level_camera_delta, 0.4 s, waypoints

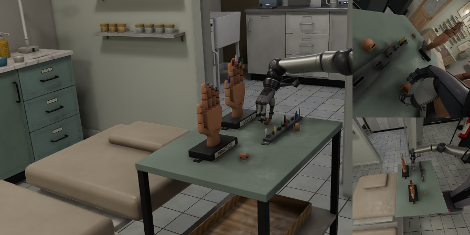R 297 586 1672, 0 100 0, -71 0 -70, 32, tips 13 17 104, 20 61 105, 5 61 105, -8 34 55. Base. Camera 1468, -3 31 95, 100 8 0

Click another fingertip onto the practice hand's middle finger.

R500502500500500500488t500505500i500495500m500492500r500500500 B500500500
